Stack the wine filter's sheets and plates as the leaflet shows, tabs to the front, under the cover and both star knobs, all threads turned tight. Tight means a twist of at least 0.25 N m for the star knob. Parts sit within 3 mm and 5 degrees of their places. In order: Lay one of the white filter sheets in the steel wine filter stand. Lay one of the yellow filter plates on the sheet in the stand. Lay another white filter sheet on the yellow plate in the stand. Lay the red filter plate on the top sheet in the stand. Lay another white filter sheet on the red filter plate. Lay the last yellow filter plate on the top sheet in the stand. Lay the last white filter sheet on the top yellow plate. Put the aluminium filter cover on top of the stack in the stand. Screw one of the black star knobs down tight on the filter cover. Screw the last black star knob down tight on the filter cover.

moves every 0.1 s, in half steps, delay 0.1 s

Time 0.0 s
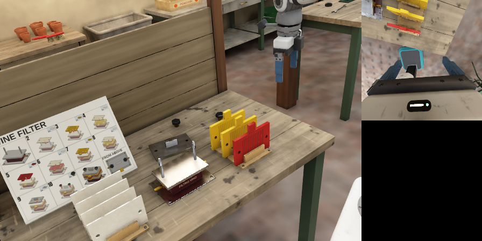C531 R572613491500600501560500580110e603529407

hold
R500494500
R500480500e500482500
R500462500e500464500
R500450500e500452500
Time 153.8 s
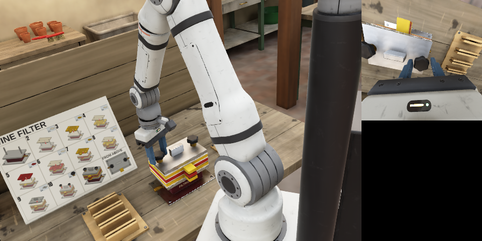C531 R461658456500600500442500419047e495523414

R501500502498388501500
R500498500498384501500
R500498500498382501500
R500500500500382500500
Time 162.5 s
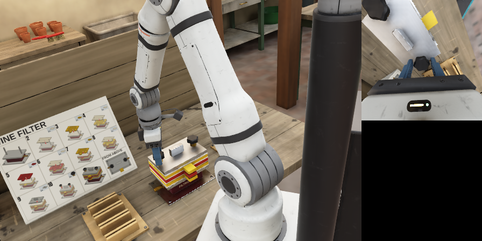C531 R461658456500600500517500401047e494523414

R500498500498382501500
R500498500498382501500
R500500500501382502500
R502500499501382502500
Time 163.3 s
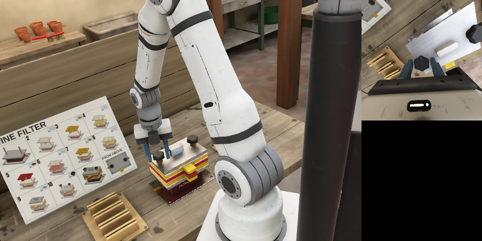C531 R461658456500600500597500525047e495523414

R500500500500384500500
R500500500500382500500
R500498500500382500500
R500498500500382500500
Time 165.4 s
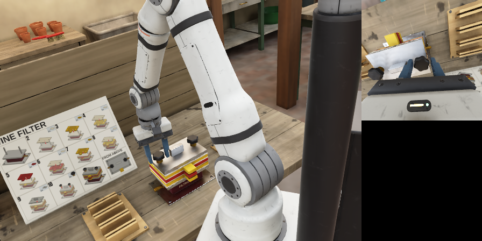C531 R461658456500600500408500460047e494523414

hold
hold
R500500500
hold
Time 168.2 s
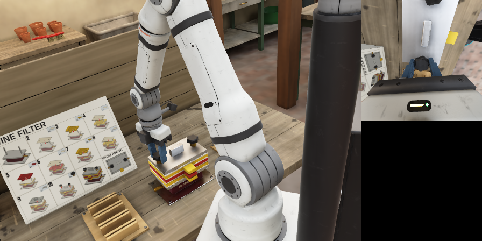C531 R461658456500600501566501425037e495523414

R500500500497618499500
R500500500497618499500
R500500500497618499500
R500500500497618499500
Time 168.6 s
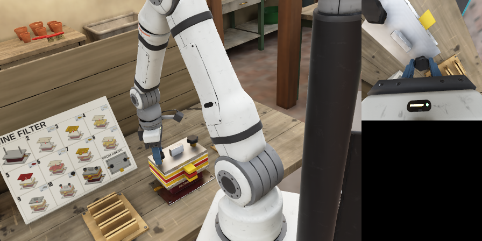C531 R461658456500600501490501401037e494523414

R500500500497594499500
R500500500498550501500
hold
hold
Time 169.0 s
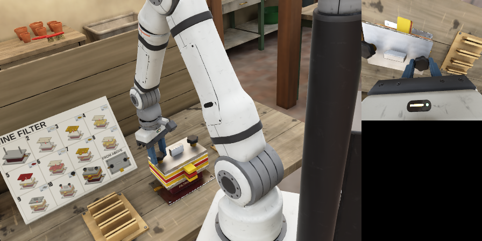C531 R461658456500600501441500419037e494523414

R500500500498500501510
hold
hold
hold
R500500500500492500500
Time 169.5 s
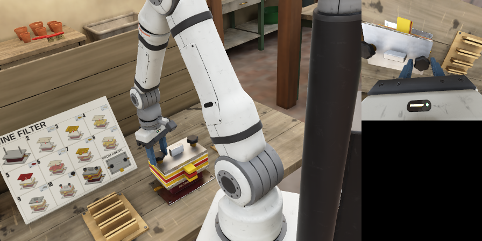C531 R461658456500600500441500419047e494524414

R500500500500454500500
R500500500500412500500
R502500499498388501500
R502500499498384501500
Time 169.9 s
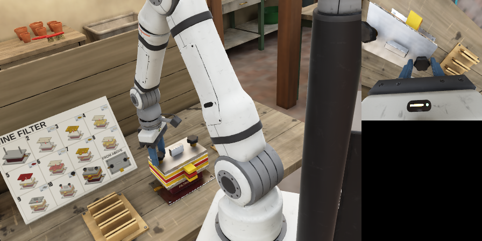C531 R461658456500600500477500403047e494524414

R500500500500382500500
R500500500500382500500
R500498500500382500500
R500498500498382501500
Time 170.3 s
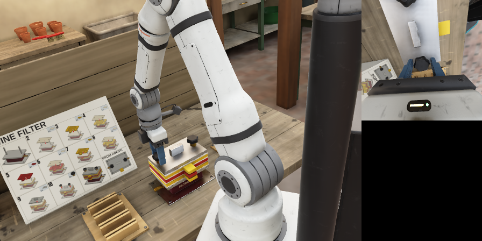C531 R461658456500600500555500417047e494524414

R500500500498382501500
R500500500498382501500
R500500500500382500500
R500500500501382502500
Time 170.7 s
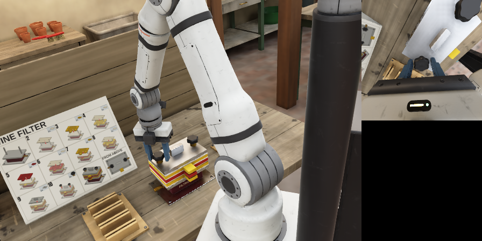C531 R461658456500600500599500484047e494524414

R500500500500382500500
R500500500498382501500
R500500500498382501500
R500500500500382500500
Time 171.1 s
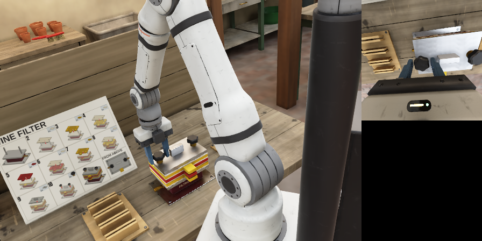C531 R461658456500600500579500562047e494524414

R500498500500382500500
R500498500500382500500
R500500500499384503500
R502500499499382503500
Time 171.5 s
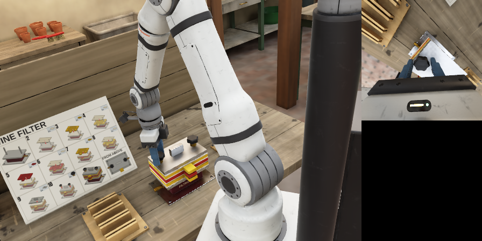C531 R461658456500600500508500600047e494524414

R500500500500382500500
R500500500500382500500
R500500500500382500500
R500500500500382500500
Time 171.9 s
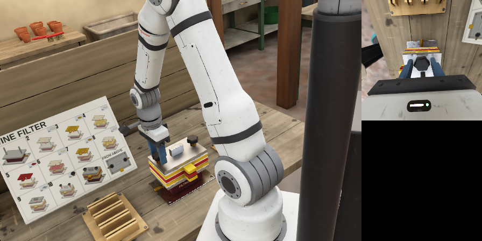C531 R461658456500600500433500574047e494524414

R500498500501382502500
R500500500498382501500
R500500500498382501500
R500500500500390500500
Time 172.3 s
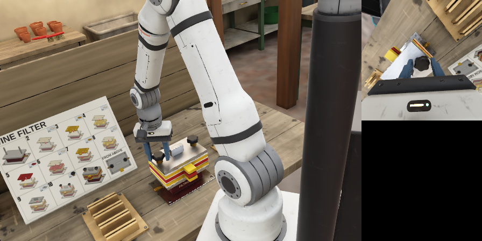C531 R461658456500600500400500501047e494524414

R500498500501428502500
hold
hold
R500500500500500500500
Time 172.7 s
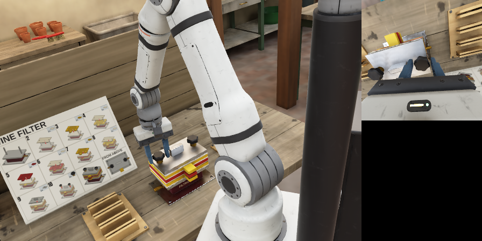C531 R461658456500600500409500460047e495524414

hold
hold
R500500500500500500482
hold
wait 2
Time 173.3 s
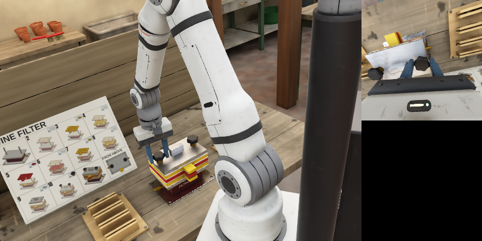C531 R461658456500600500409500459038e494524414

hold
hold
R500500500500526500500
R500500500500570500500
R500500500500604500500
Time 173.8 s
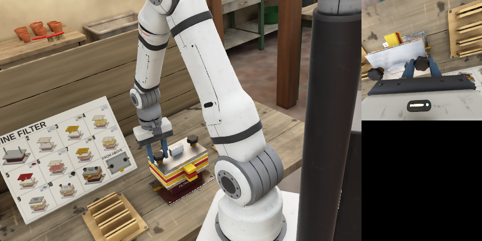C531 R461658456500600500407500464037e494524414

R501500502499616498500
R501500502499618498500
R503500501499618498500
R503500501499618498500
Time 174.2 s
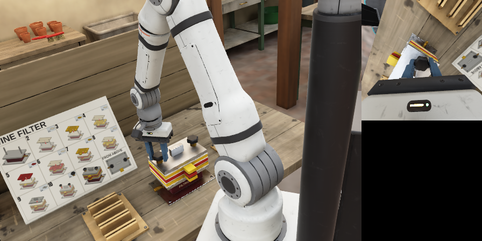C531 R461658456499600500408499539037e494524414

R503500501499618498500
R503500501499618498500
R503500501499618498500
R502500499499618498500
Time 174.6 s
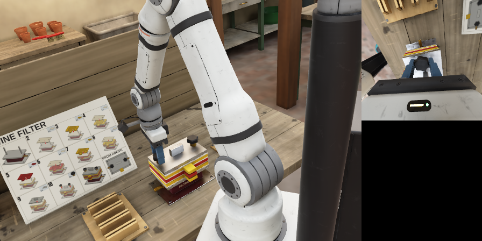C531 R461658456499600500466499594037e495524414

R502500499499618498500
R502500499499618498500
R502500499499618498500
R502500499499618498500
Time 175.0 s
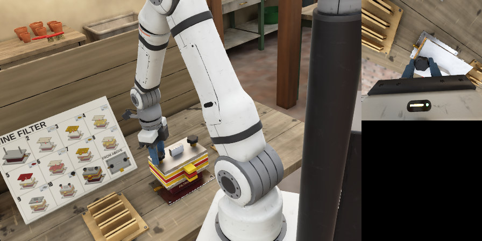C531 R461658456499600501546500589037e495523414

R502500499497618499500
R502500499497618499500
R502500499497618499500
R502500499497618499500
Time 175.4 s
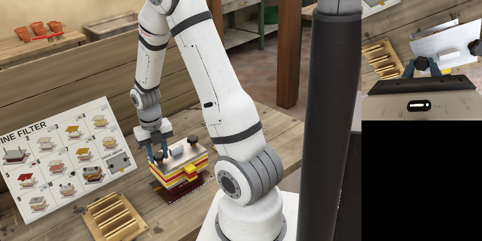C531 R461658456499600501596500527037e494523414

R502500499497618499500
R502500499497618499500
R502500499497618499500
R502500499499618498500
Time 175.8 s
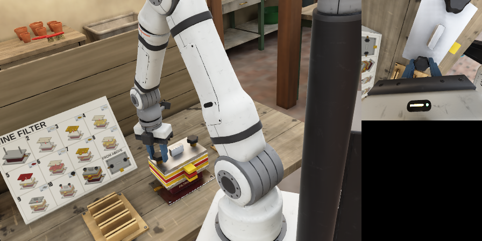C531 R461658456500600501586501448037e494524414

R502500499499620498500
R500500500499620498500
R500500500499618498500
R500500500499618498500
